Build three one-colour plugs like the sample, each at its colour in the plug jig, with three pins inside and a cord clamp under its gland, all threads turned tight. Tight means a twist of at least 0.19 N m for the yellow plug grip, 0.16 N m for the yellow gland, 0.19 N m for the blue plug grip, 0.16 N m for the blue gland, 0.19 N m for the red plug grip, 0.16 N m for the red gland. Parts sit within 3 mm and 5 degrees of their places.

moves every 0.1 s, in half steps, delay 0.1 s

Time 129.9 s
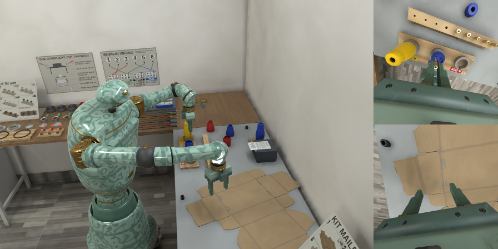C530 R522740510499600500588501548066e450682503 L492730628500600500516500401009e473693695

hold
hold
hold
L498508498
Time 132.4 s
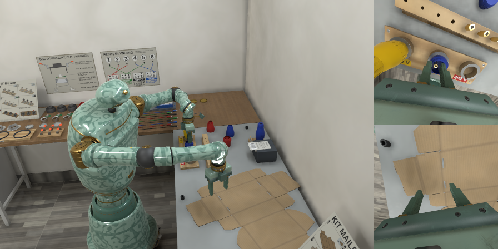C530 R522740510499600500588501548066e450682503 L491746628500600500518500402021e471700696

L506462497500496500500
L523448490500494500500
L552454482500488500500
L581478471500484500500
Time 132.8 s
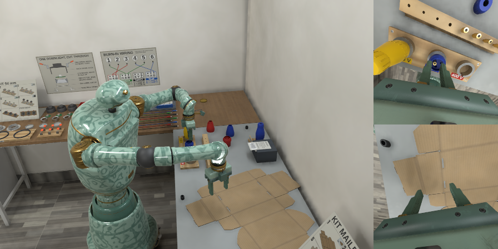C530 R522740510499600500588501548066e450682503 L493739627500600500521500402021e473697695

L600504464500482500500e544516443
L590530468500484500500e536530446
L563550478500486498500e521538462
L535556489500490498500
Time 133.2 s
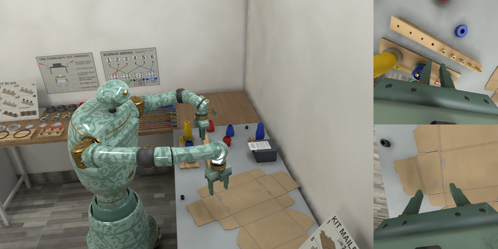C530 R522741510499600500588501548066e450682503 L511739621499600500532500405021e481699684

L512548496
L502532500
L498514500
L498502500500500498500
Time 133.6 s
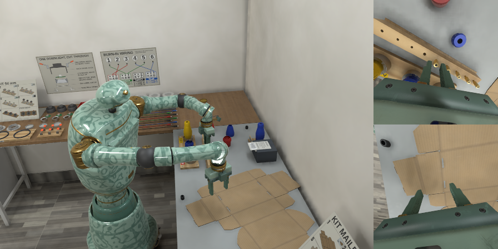C530 R522740510499600500588501548066e450682503 L516749619499600500536500407021e482705682

L498500500
hold
L500500500500500500479
hold
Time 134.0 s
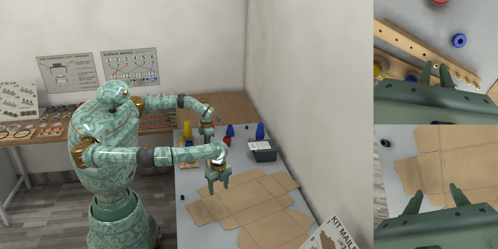C530 R522740510499600500588501548066e450682503 L516749619500600500536500407021e481706682

hold
hold
L498490500
L498472500
L500448500
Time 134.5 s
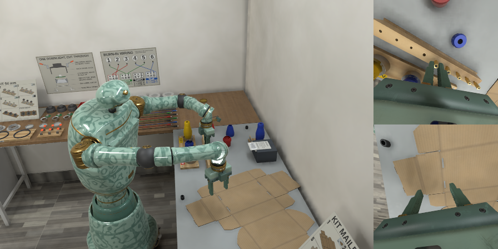C530 R522741510499600500588501548066e450682503 L516749619500600500536500407011e481706682

L500428500
L488418502500496500500
L467412507500490500500
L437420514500486500500
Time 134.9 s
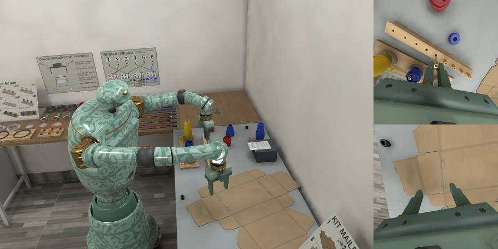C530 R522741510499600500588501548066e450682503 L515736619500600500537500407011e483698682

L406442518502482502500
L392472523502480502500
L396502522500480502500
L420528516501484504500
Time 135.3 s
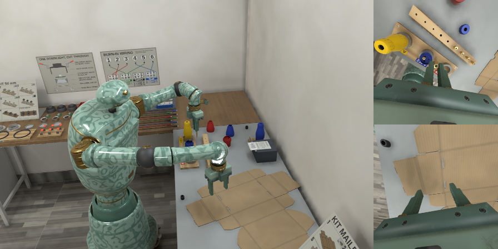C530 R522740510499600500588501548066e450682503 L498723623501600500548499412011e478688689

L451546510501490504500
L478544503500494502500
L492522501
L496504501
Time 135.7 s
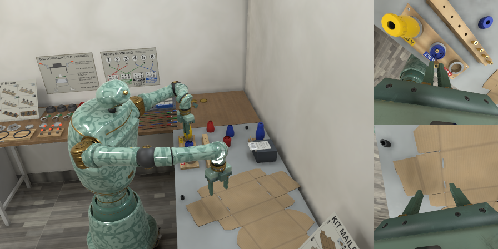C530 R522741510499600500588501548066e450682503 L487731625500600500556500417011e474690694

hold
hold
hold
L498510500
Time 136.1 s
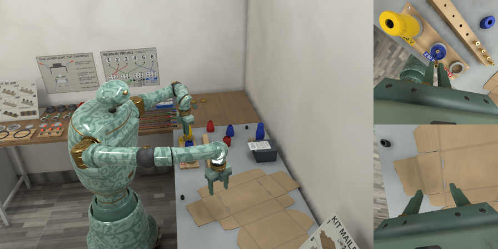C530 R522740510499600500588501548066e450682503 L487732625500600500556500417011e473691694

L498520500
L498522500
L498518500
L498510500
